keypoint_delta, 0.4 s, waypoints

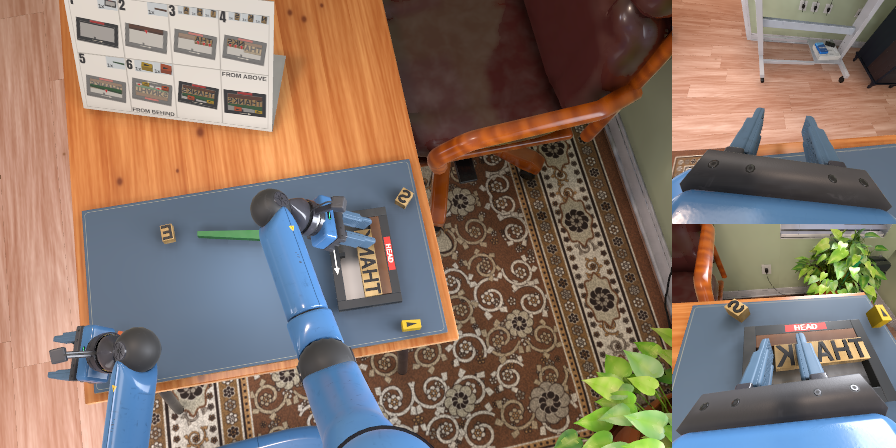R 63 1414 456, 80 60 -1, 14 -21 -97, 34. L -498 1360 198, -79 62 4, 4 0 100, 54. Base. Camera 2211, 0 95 32, 100 0 0

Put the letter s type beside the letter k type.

R501478505497503503497507503 L500500500 B500500500
